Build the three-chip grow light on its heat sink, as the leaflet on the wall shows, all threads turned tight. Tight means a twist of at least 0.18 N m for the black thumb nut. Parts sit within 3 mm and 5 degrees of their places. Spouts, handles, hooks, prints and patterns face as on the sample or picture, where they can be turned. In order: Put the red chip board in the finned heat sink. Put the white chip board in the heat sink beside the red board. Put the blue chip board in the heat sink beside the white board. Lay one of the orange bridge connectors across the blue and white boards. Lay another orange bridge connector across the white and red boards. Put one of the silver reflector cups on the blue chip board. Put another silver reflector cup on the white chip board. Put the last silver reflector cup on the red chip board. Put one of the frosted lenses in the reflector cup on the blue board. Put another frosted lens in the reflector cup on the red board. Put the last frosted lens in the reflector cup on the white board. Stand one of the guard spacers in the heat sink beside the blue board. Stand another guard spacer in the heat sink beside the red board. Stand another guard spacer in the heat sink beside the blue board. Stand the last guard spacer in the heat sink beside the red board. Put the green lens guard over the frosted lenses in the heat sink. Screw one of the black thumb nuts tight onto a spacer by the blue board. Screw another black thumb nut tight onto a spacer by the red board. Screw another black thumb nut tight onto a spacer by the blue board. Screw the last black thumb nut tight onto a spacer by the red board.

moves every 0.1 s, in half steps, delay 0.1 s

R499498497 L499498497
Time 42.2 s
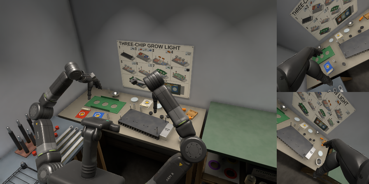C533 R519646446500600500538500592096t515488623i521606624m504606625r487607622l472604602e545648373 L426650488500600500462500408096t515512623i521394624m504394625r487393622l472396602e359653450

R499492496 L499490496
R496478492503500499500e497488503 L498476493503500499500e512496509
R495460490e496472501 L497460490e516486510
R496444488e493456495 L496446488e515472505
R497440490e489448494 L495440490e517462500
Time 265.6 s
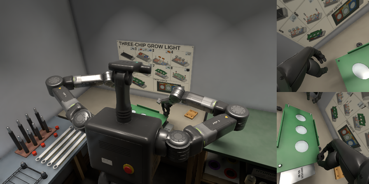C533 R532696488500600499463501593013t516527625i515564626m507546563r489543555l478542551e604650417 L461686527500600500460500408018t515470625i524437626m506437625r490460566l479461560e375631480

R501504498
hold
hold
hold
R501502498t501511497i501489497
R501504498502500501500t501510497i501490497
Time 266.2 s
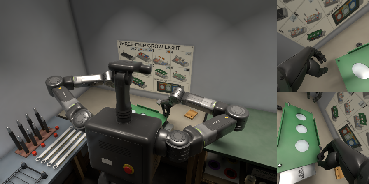C533 R532697488500600499463501593013t516527625i515564626m507546563r489543555l478542551e604651417 L461686527500600500460500408018t515470625i524437626m506437625r490460566l479461560e375631480

R501508498i501491498
R501506496503506499500t500509498
R501504496503538499500i501492498
R501502496500572500500m500499500r500500501l501500501
R501500498500594500500t501508498
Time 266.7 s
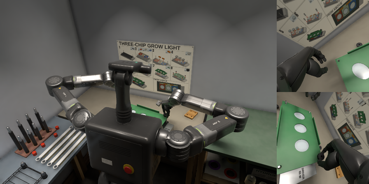C533 R533699487500600500472500596014t516527624i515565626m507546563r489543555l478542551e604652417 L461686527500600500460500408018t515470625i524437626m506437625r490460566l479461560e375631480

R501500498500598500500m500499501
R501500498501600498500
R501500496500600500500e436486577
R499500496500600500500e430454575
R501500496498600499500e427428567
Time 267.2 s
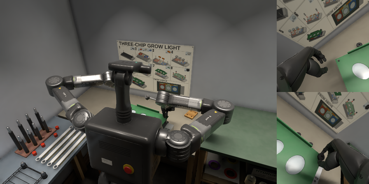C533 R533699487499600500551500586013t515526624i515564626m507544564r490543557l478542551e593652433 L461686527500600500460500408018t515470625i524437626m506437625r490460566l479461560e375631480

R501500496499600497500e420418560
R501500496499600497500e422424550
R501500496499600497500e421428541
R501500496498600499500e425430530
R501500496500600500500i501493498r500499501l500499501e426432522
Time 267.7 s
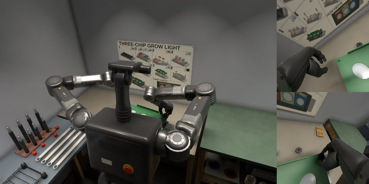C533 R533699487500600500598500519013t515526624i515564625m507544564r490543557l478542551e575634446 L460686527500600500460500408018t515470625i524437626m506437625r490460566l479461560e375631480

R501498496500602500500e439452516
R501498498500600500500
R501500498500600500500
R501500498500600500500
R501500498500598500500e499524508
